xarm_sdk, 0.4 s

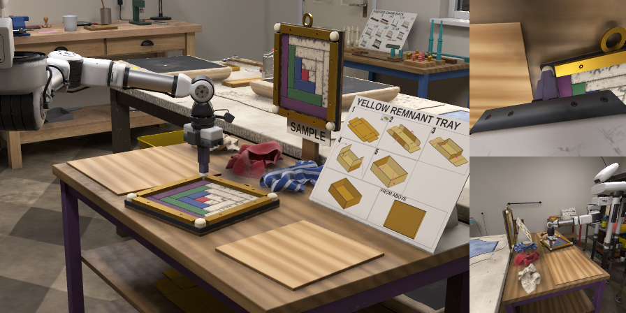R 705 305 49, 2 1 -100, 52 -86 0, 0. Base. Camera 297 -1573 642, 25 93 -28, 97 -25 0
arm.set_servo_cartesian([705.3, 304.8, 48.8, 179.8, -1.0, 31.0])
arm.set_gripper_position(0)
base.move(0.0, 0.0, 0.0)

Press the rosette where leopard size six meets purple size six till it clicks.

arm.set_servo_cartesian([705.4, 304.9, 42.9, 179.9, -0.4, 31.0])
base.move(0.1, 0.1, 0.0)
